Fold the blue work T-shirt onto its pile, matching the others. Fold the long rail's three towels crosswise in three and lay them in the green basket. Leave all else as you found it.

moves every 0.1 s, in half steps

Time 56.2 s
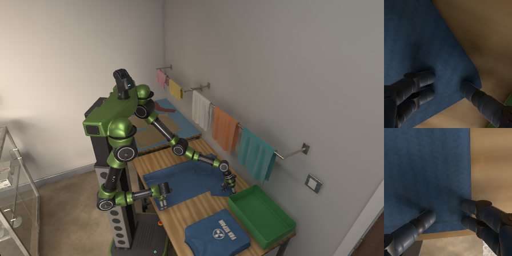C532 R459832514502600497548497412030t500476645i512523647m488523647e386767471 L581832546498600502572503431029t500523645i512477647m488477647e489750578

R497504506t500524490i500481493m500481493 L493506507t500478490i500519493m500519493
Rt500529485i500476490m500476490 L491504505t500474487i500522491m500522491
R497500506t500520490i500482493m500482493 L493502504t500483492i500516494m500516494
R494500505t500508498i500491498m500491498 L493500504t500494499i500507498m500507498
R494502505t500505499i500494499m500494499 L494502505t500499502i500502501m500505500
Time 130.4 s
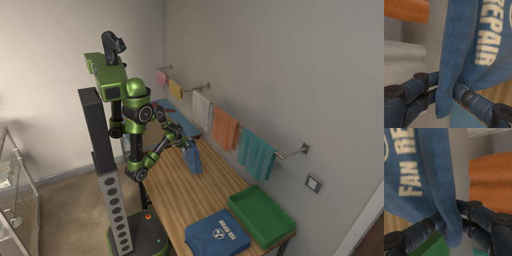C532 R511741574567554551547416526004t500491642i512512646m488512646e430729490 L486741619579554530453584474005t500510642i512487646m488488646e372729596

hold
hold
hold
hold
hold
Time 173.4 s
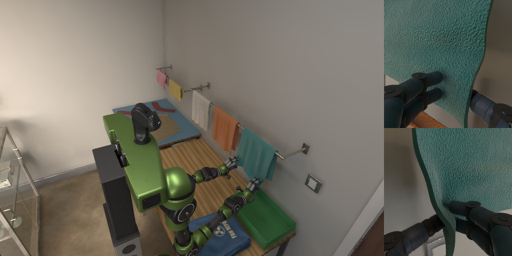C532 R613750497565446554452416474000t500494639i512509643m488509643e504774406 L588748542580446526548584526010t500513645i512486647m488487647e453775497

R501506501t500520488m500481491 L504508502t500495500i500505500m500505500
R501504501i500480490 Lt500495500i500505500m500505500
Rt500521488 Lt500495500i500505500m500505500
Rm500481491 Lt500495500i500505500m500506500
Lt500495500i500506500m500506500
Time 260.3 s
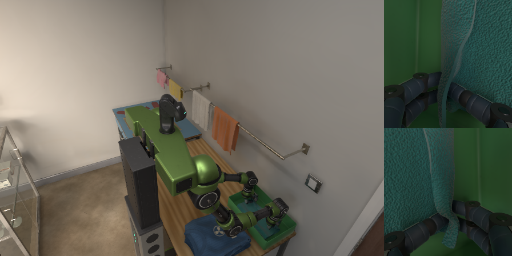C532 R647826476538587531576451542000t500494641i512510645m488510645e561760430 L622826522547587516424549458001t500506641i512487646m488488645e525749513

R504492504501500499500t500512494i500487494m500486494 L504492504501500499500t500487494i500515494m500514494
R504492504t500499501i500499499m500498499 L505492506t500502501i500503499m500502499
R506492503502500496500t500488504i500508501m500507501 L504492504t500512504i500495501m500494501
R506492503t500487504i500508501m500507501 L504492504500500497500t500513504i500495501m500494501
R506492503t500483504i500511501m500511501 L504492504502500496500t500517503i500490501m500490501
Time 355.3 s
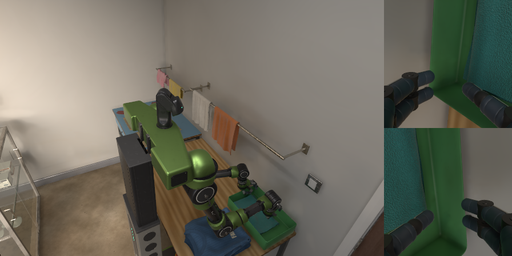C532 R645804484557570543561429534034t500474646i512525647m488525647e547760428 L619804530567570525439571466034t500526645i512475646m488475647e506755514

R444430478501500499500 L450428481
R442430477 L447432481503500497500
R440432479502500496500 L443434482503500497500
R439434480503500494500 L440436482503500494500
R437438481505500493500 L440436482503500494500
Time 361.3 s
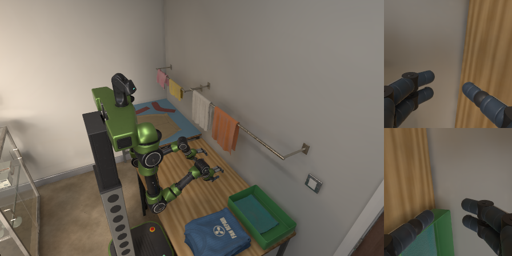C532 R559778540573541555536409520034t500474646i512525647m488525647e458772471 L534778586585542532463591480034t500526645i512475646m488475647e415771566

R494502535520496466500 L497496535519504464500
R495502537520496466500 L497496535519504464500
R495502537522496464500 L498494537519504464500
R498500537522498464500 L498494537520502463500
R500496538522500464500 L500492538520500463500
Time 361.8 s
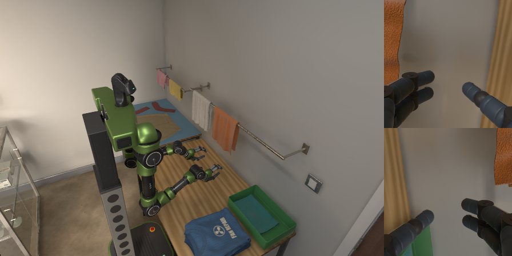C532 R559778549578513561512401507034t500474646i512525647m488525647e450772466 L534776594593513534488599493034t500526645i512475646m488475647e402772566

R502490541522500464500 L501490540522500464500
R505486541522500464500 L505486541522500464500
R506482543520500466500 L506484543520500466500
R509480540520498466500 L509482540519500464500
R512478537520498466500 L511480539519500464500
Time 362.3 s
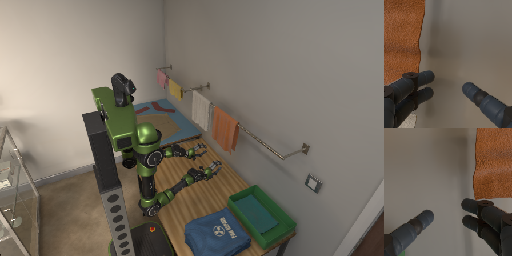C532 R561774557578484561486401492034t500474646i512525647m488525647e450772465 L536773603593484533514599508034t500526645i512475646m488475647e398772565

R514476533520500466500 L514478533520500466500
R517474531519500467500 L517474531519500467500
R517474528516500470500 L517474525517500471500
R517474522514500474500 L517474522515500475500
R513476518512500478500 L515476519512500478500
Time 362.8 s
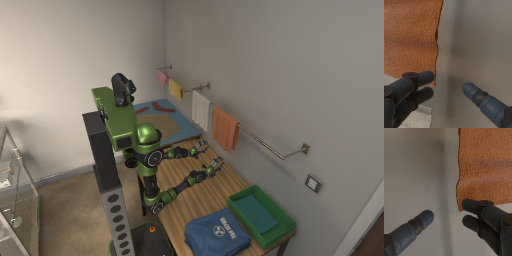C532 R565769564572460557464409481034t500474646i512525647m488525647e455772469 L540767609587460530535592520034t500526645i512475646m488475647e401772566

R512480513511500482500 L512478513511500482500
R507486507
L503492503
hold
hold
hold
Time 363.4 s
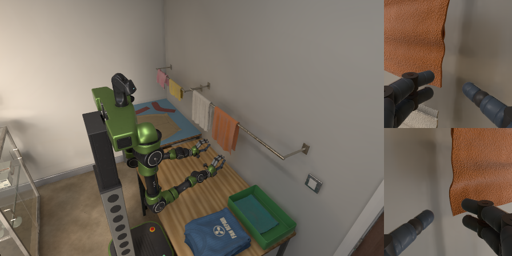C532 R566766565569454556459412477034t500474646i512525647m488525647e457772471 L541765610584454528541588523034t500526645i512475646m488475647e404772566

hold
R501498501 L500496500500500497500
R507494505501500499500 L504494502
R511492506502500496500 L507490505502500496500
R515488508 L511488506
R519486509503500494500 L512486508502500496500
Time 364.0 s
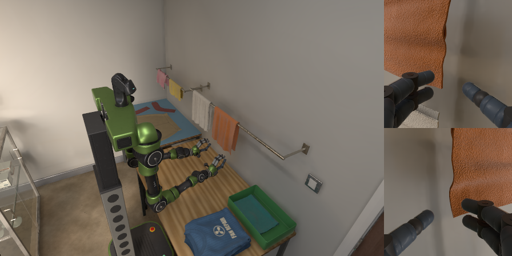C532 R568766566568452555458412477034t500474646i512525647m488525647e459772473 L543764611583452528542588523034t500526645i512475646m488475647e406772567

R521484511 L515484508503500494500
R524484511503500494500 L517482509505500493500
R525480513505498493500 L518480508505500493500
R525478513505498493500 L519478509505500493500
R523478514505500493500 L519476509503500492500
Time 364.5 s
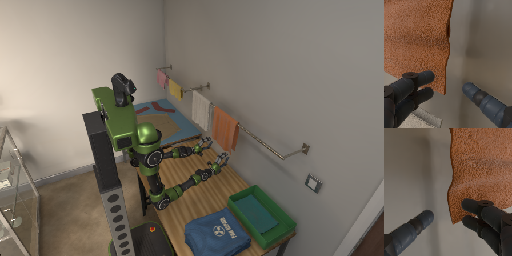C532 R574762568566448555454415474034t500474646i512525647m488525647e464771477 L547760613581448527546585526034t500526645i512475646m488475647e411771568

R522476512505500490500 L518474511505500490500
R519476512505500490500 L517472509505500490500
R517470509506500489500 L517470509506500489500
R515470508505500490500 L515470508505500490500
R510466505506500492500 L510466505506500492500
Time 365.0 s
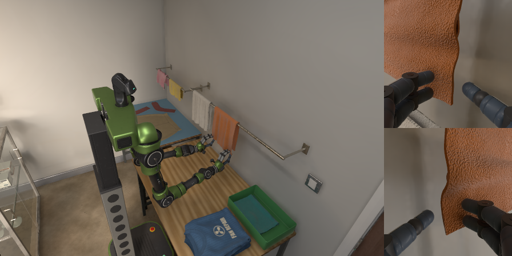C532 R578757571562442553448419471034t500474646i512525647m488525647e468770481 L551754615577441525552580528034t500526645i512475646m488475647e416770570

R504466502503500494500 L503466503503500494500
R497464497 L496464498
R490464495500500500500 L490464495500500500500
R483468491498500504500 L483470491498500504500
R478474488497500506500 L478476488497500506500
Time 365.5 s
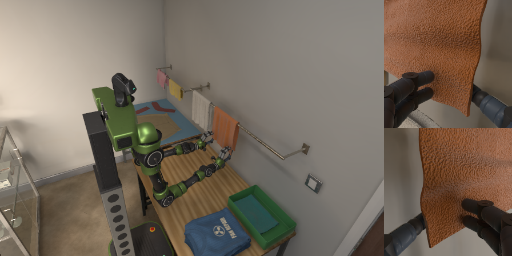C532 R578750571561440552447421470034t500474646i512525647m488525647e468770481 L551748615576440524554579529034t500526645i512475646m488475647e416770570

R477482486497500506500 L477482486495500507500
R478486488495500507500 L477486486495500507500
R479490489495500507500 L481490488495500507500
R482494492495500507500 L485494489495500507500
R487496495 L489494494
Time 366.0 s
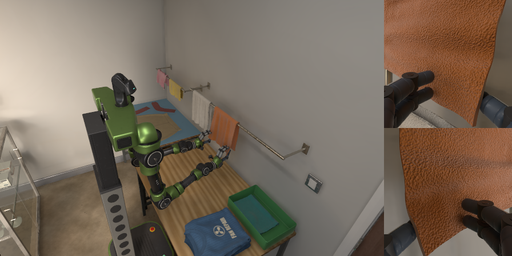C532 R574747569564445554451417473034t500474646i512525647m488525647e464771477 L546745613579445526549583527034t500526645i512475646m488475647e411771569

hold
L496498498
hold
hold
R499500499t500504499i500496499m500496499 L499502499t500498500i500502500m500502500
R500504500t500513496i500489497m500489497 L500504500t500490497i500508498m500509498
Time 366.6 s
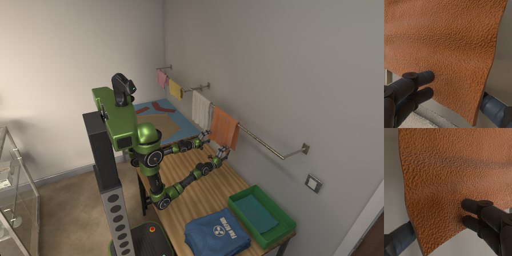C532 R573747568565446554452416474031t500475645i512524647m488524647e464771477 L546745612580446527548584526033t500526645i512476646m488476647e410771568

R503506500t500525490i500480493m500480493 L503506500t500496500i500505500m500505500
R504508502t500532483i500474489m500474489 L504506502t500496500i500504500m500505500
R504508502t500526486i500478491m500478491 L504508502t500499502i500503501m500503501
R504508502t500517491i500483493m500483493 L503508503t500497501i500504501m500504500
R503506503t500516492i500484494m500484494 L503508503t500496500m500505500
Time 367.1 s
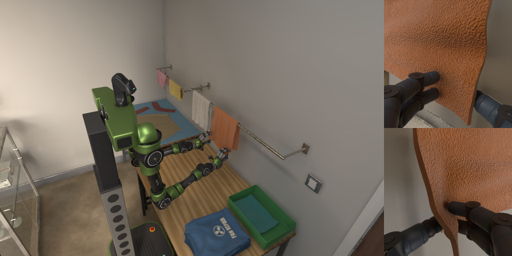C532 R574749569565446554452416474000t500495638i512508642m488508642e465771478 L547747613580446527548584526019t500519646i512482647m488483647e411771569

R501506501t500517491i500483493 L503506503t500495500i500505500m500505500
R501506501m500483493 L504506502t500495500i500506500m500505500
R503506503t500519490i500482492 L503506500t500496500i500506500m500505500
R504506502m500482492 L503508500t500495500i500505500m500505500
R504506502i500481491 L503508500t500495500i500506500m500505500
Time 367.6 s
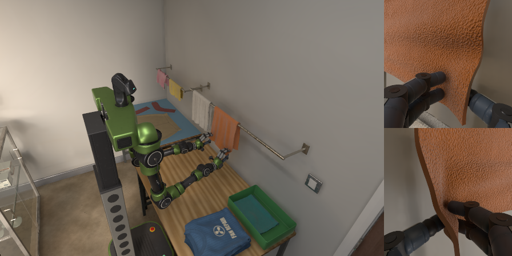C532 R575751570564446554452416473000t500495640i512508644m488508643e465771478 L548749614580446527548584526006t500513645i512490647m488490647e412771569

Rt500520488m500481491 Lt500495500i500506500m500505500
R500502500i500480490 Lt500495500i500506500m500505500
Lt500495500i500506500m500506500
Lt500495500i500507500m500506500
Rt500521488 Lt500494499i500506499m500507499
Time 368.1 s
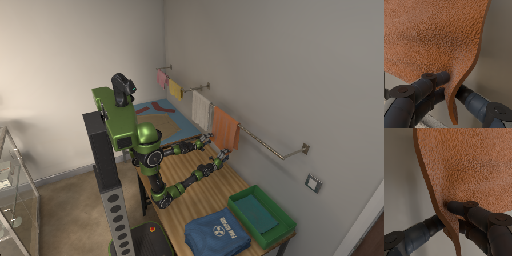C532 R576751570565446554452416474000t500495640i512507644m488507643e466771479 L548749614580446527548584526000t500510647i512494649m488494648e413771569

Lt500485493i500513494m500512494
Rm500480490 Lt500472483i500524487m500523487
Rt500521487i500480489 Lt500463474i500531480m500530481
Ri500479489 Li500530481
Lt500466476
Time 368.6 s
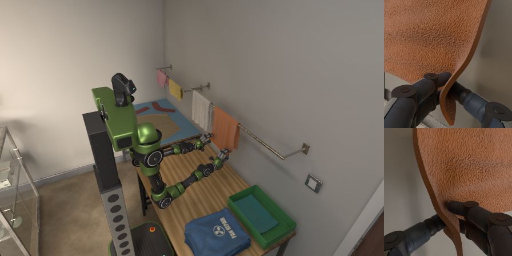C532 R576751570565446554452416474000t500495640i512508644m488508644e466771479 L548749614580446527548584526000t500506645i512497647m488497647e413771569

hold
hold
hold
hold
hold
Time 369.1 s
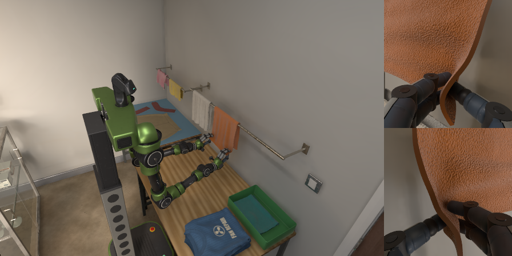C532 R576751570565446554452416474000t500495640i512507644m488508644e466771479 L548749614580446527548584526000t500506645i512497647m488497647e413771569

hold
hold
R485494492498500504500 L489496494500500503500
R471488483497500506500 L478490488498500507500
R455476474495500510500 L463482480497500508500
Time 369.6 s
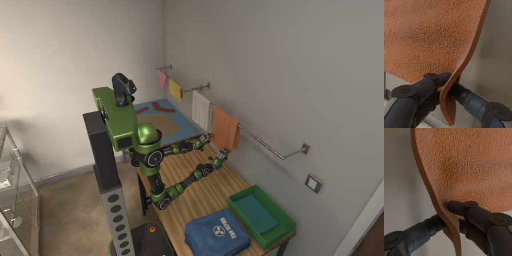C532 R573750568566448554454415475000t500495640i512507644m488508644e464771477 L546749613581448527546585525000t500506645i512497647m488497647e411771569

R443466468494500511500 L453472472494500511500
R436456466494500514500 L448464469494500511500
R439452466494500514500 L448458469494500514500
R443446468492500512500 L450452472494500514500
R446442471492500512500 L452448474494500514500
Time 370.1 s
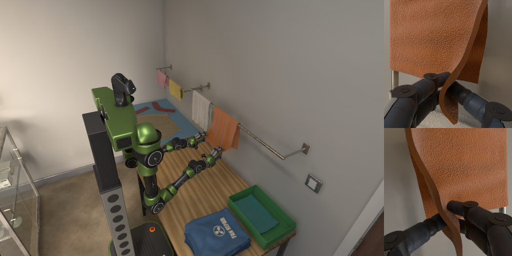C532 R561741562571457557462410479000t500495640i512507644m488508644e455772470 L536741607586457529538590522000t500506645i512497647m488497647e402772566

R450436472492500512500 L455442474492500512500
R452434474492500512500 L455434474492500512500
R457430477494500511500 L457430477494500511500
R461430478494500511500 L461428478494500511500
R470438482495500510500 L467436481494500508500
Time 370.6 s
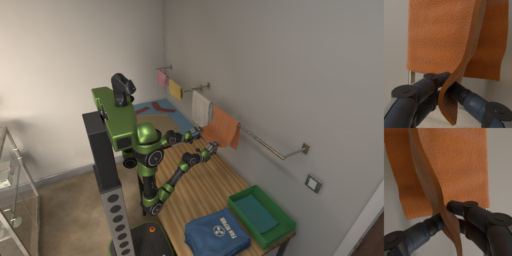C532 R553729557574466558470406484000t500495640i512507644m488508644e453772467 L528729603589466531530594517000t500506645i512497647m488497647e399772565

R477450486497500508500 L475448485495500507500
R485468492 L483468491
hold
hold
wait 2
R499498499
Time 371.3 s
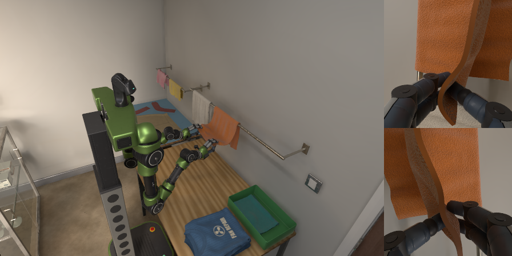C532 R550723556575470559474405485000t500495640i512507644m488508644e454772469 L525723601590469532527595515000t500506645i512497647m488497647e401772565

R499492499 L499492499
R499482499e503488503 L499482499e507488502
R499466499e503472503 L499466499e504472502
R499452499e501456501 L497452500e504456502
R499440499e504448504 L497440500e507448502
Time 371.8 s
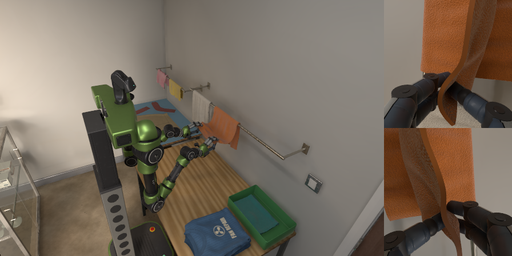C532 R550718556575470559473405485000t500495640i512507644m488508644e455768469 L525718601590469532527595515000t500506645i512497647m488497647e401768566

R496436498e505446506 L497434500e510446502
R497438500e504446504 L499438499e507446502
R497444500e501446501 L499444499e503446500
R499446499e501446501 L499446499e500446500
R499446499e500446500 L497446500e501446501
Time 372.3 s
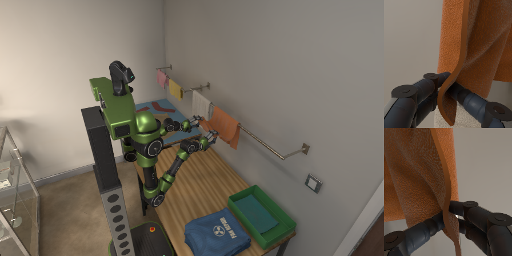C532 R550704556575470559474405485000t500495640i512507644m488508644e456757470 L525704601590469532527595516000t500506645i512497647m488497647e402757566

R497444497e501446501 L496444498e501446501
R497448497e500446500 L496448498e500446500
R497448500e500448500 L499448499e500448500
R497446500e501448501 L499446499e503448500
R497446500e501448501 L499446499e503448500
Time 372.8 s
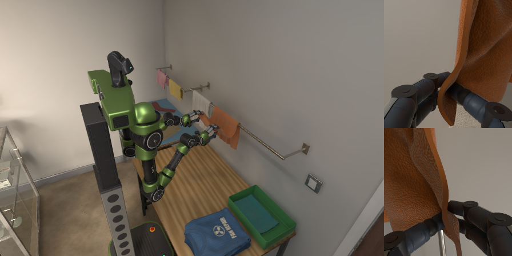C532 R550694556575470559473405485000t500495640i512507644m488508644e456746470 L525694601590469532527595516000t500506645i512497647m488497647e402746566

R499446499e500448500 L499448499e500448500
R499448499e500448500 L497448500e500448500
R499448499e500448500 L496448498e500448500
R496452498e497448497 L496452498e497448500
R496460498e493448493 L497462497e492448497
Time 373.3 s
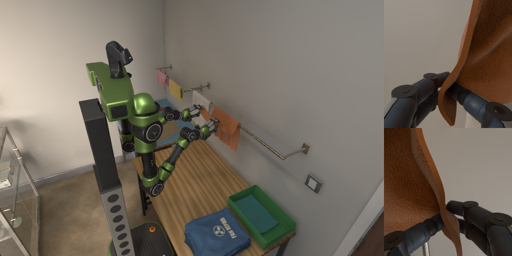C532 R550683556575470559473405485000t500495640i512507644m488508644e456735470 L525683601590469532527595516000t500506645i512497647m488497647e402735566

R496474498e495462494 L499474499e493462498
hold
R499496499
hold
hold
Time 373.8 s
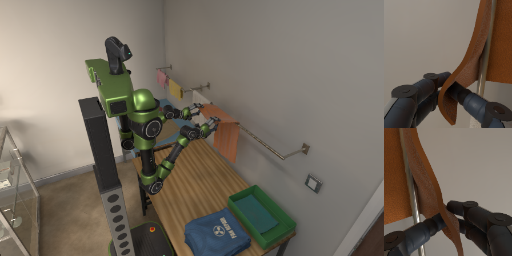C532 R550680556575470559474405485000t500495640i512507644m488508644e455730469 L525680601590469532527595516000t500506645i512497647m488497647e401730566

hold
L496498498
hold
R496496498 L496496498
R499484499 L499484499
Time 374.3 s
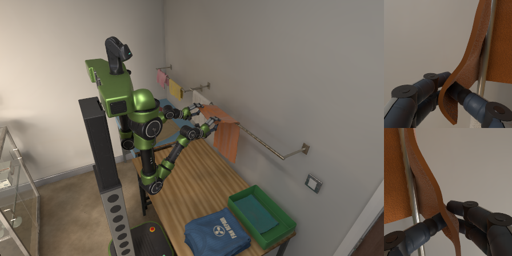C532 R550680556575470559474405485000t500495640i512507644m488508644e455730469 L525680601590469532527595516000t500506645i512497647m488497647e401730566

R501470501500500497500 L501470501501500499500
R504454502502500496500 L504454502502500496500
R506442503502500496500 L506442503
R506428503503498494500 L506428503502500496500
R506416503503498494500 L506418503503500494500
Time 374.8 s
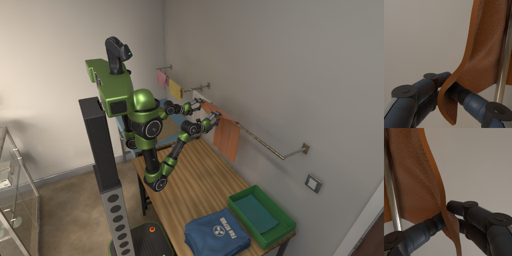C532 R551669556574467559471406484000t500495640i512507644m488508644e460730474 L527669602589467531529594516000t500506645i512497647m488497647e408730567

R506408503505500493500 L506408503505500493500
R506402503505500493500 L506404503503500492500
R506398503503500492500 L503400503503500492500
R503398503503500492500 L501398501502500493500
R500396500503500492500 L500398500505500493500
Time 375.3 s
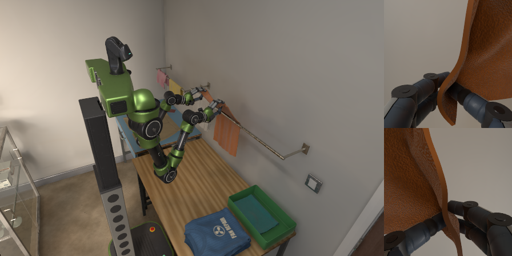C532 R553649557572462558466408481000t500495640i512507644m488508644e472727487 L528649603587462530534592519000t500506645i512497647m488497647e425727571

R499396499505500493500 L499396499505500493500
R497396497506500492500 L497398497505500490500
R496398498506500492500 L496396498505500490500
R496398498505500490500 L494398497505500490500
R494396497505500490500 L494396497505500490500
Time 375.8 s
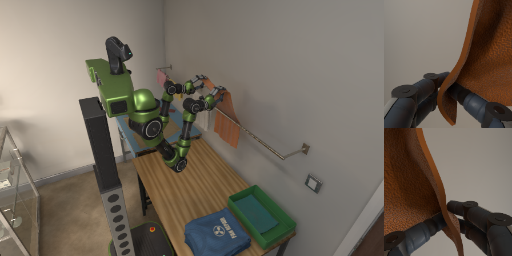C532 R553627557569456557461411478000t500495640i512507644m488508644e486719501 L528627602585456529539589522000t500506645i512497647m488497647e445719576

R494396497505500490500 L494398497505500490500
R494396497505500490500 L494396497505500490500
R493398495505500490500 L493398495506500492500
R492398497506500492500 L493396495506500492500
R490398495506500492500 L490398495505500490500
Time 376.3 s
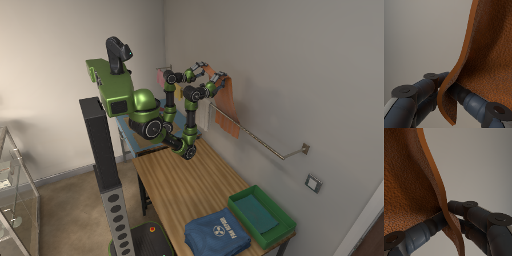C532 R553606557566449555455414475000t500495640i512507644m488507644e499706514 L527606602582449527545586525000t500506645i512497647m488497647e463706580

R486398494505500490500 L489398494505500490500
R482398489505500490500 L483398491505500490500
R478400488505500490500 L478400488506500492500
R475404485506500492500 L472404485506500492500
R471412483506500492500 L468412483506500492500
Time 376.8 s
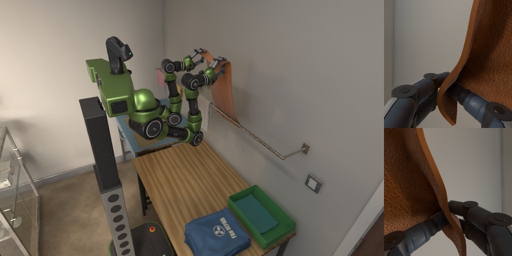C532 R549585555563443553450418472000t500495640i512507644m488507644e509689525 L524585600579443525550582528000t500506645i512497647m488497647e477689582

R470422482505500493500 L468422483503500492500
R470432482505500493500t500521487m500479490 L471432483502500493500
R472444485503500494500 L474444483503500494500
R478456488502500496500 L477454486503500494500
R483470491 L483470491
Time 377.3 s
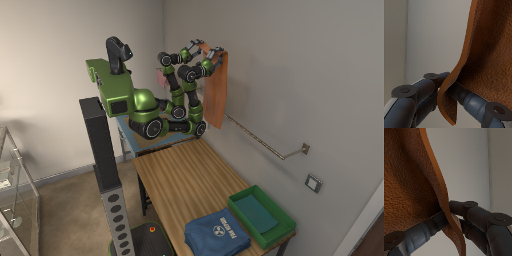C532 R544572552561440552446421471000t500495640i512507644m488507644e513676531 L519572597576440524554579529000t500506645i512497647m488497647e485676582

hold
R494494497501500499500
hold
hold
hold
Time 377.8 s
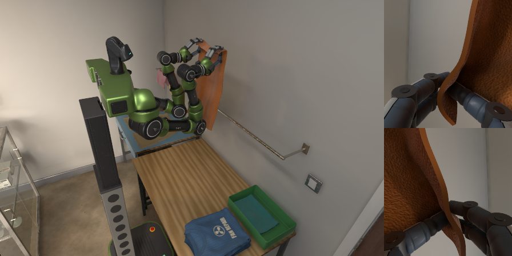C532 R544571552560439551446421470000t500495640i512507644m488507644e513675532 L518571597576439524554579530000t500506645i512497647m488497647e485675582

hold
hold
R494498497 L494498497
hold
hold
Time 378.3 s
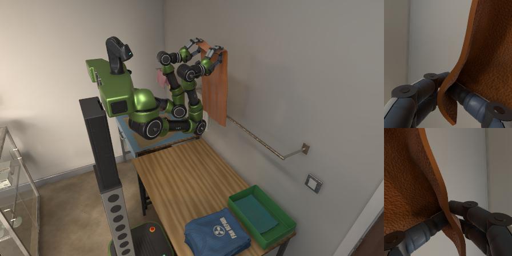C532 R543571552560439551446421470000t500495640i512507644m488507644e513675532 L518571597576439524554579530000t500506645i512497647m488497647e486675582

hold
hold
R496500498
hold
hold
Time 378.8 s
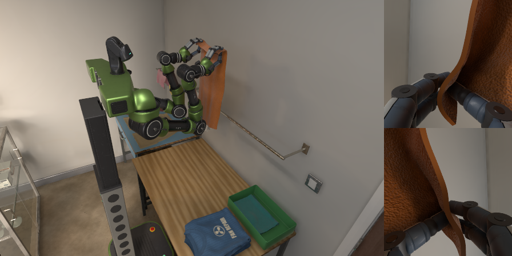C532 R543571552560439551446421470000t500495640i512507644m488507644e513675532 L518571597576439524554579530000t500506645i512497647m488497647e486675582

R496498498
hold
hold
hold
hold
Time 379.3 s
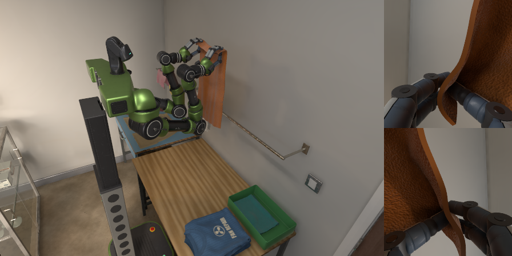C532 R543571552560439551446421470000t500495640i512507644m488507644e513675532 L518571597576439524554579530000t500506645i512497647m488497647e486675582

hold
hold
hold
hold
hold
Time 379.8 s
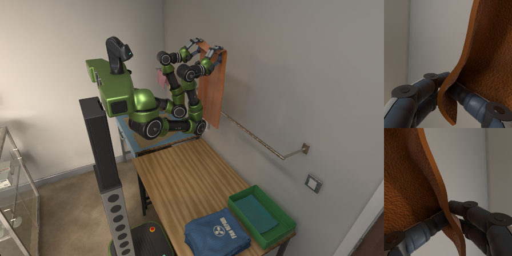C532 R543571552560439551446421470000t500495640i512507644m488507644e513675532 L518571597576439524554579530000t500506645i512497647m488497647e486675582

hold
hold
hold
hold
hold
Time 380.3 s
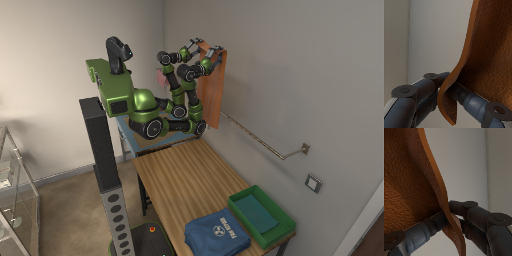C532 R543571552560439551446421470000t500495640i512507644m488507644e513675532 L518571597576439524554579530000t500506645i512497647m488497647e486675582

hold
hold
hold
hold
hold
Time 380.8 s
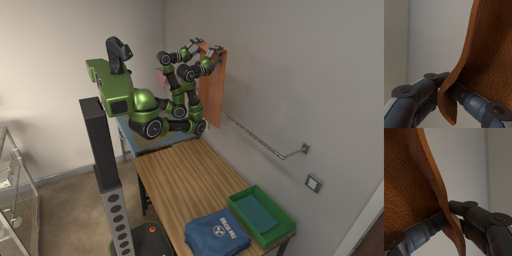C532 R543571552560439551446421470000t500495640i512507644m488507644e513675532 L518571597576439524554579530000t500506645i512497647m488497647e486675582

hold
hold
hold
hold
hold
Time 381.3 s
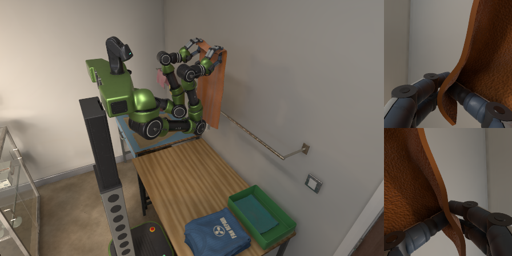C532 R543571552560439551446421470000t500495640i512507644m488507644e513675532 L518571597576439524554579530000t500506645i512497647m488497647e486675582

hold
hold
hold
hold
hold
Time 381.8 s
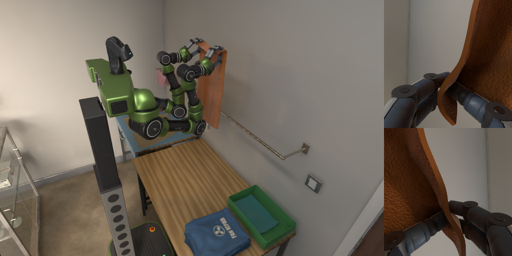C532 R543571552560439551446421470000t500495640i512507644m488507644e513675532 L518571597576439524554579530000t500506645i512497647m488497647e486675582

hold
hold
hold
hold
hold
